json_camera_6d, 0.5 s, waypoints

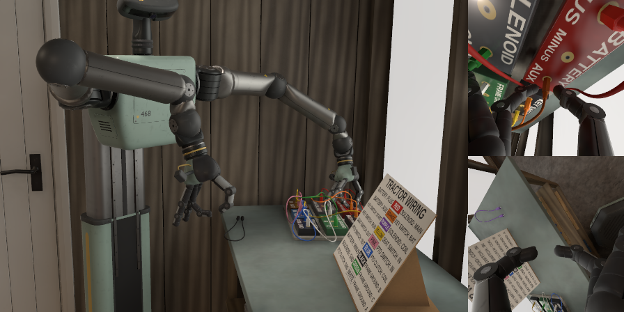R -43 141 1232, 32 95 -1, -84 29 46, 22, tips 0 -21 129, 23 103 129, 0 19 130, -23 102 129. L 443 180 1943, 10 98 -19, 90 -1 44, 22, tips 0 20 145, 23 -101 130, 0 -19 147, -23 -100 131. Base. Camera 606, 1 -98 -19
{"right": {"position": [-0.043, 0.141, 1.232], "rotation": [-0.434, 0.143, -0.889, -0.841, 0.289, 0.457], "gripper": 0.022, "thumb": [0.000, -0.021, 0.129], "index": [0.023, 0.103, 0.129], "middle": [0.000, 0.019, 0.130], "ring": [-0.023, 0.102, 0.129]}, "left": {"position": [0.443, 0.180, 1.943], "rotation": [-0.426, 0.214, 0.879, 0.899, -0.009, 0.438], "gripper": 0.022, "thumb": [0.000, 0.020, 0.145], "index": [0.023, -0.101, 0.130], "middle": [0.000, -0.019, 0.147], "ring": [-0.023, -0.100, 0.131]}, "base": [0.000, 0.000, 0.000]}

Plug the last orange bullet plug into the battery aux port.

{"right": {"position": [-0.043, 0.141, 1.232], "rotation": [-0.434, 0.144, -0.889, -0.841, 0.290, 0.457], "gripper": 0.023, "thumb": [0.000, -0.022, 0.129], "index": [0.023, 0.103, 0.130], "middle": [0.000, 0.019, 0.130], "ring": [-0.023, 0.103, 0.130]}, "left": {"position": [0.443, 0.132, 1.934], "rotation": [-0.426, 0.214, 0.879, 0.899, -0.010, 0.438], "gripper": 0.021, "thumb": [0.000, 0.021, 0.145], "index": [0.023, -0.104, 0.127], "middle": [0.000, -0.019, 0.147], "ring": [-0.023, -0.103, 0.130]}, "base": [0.000, 0.000, 0.001]}
